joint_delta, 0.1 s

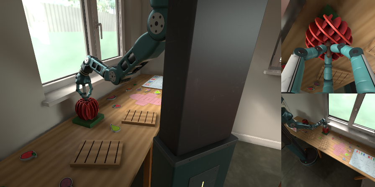R joints -21 43 60 22 -70 145, 605 247 941, -1 0 -100, -58 -82 1, 12, tips 0 -13 152, 13 8 151, -13 8 152. Torso joints 735. Base. Camera -399 313 1353, 84 -39 -38, -41 -91 1

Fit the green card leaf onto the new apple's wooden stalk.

R500500498501502499505t500496501i501501501m497501501 B500500500
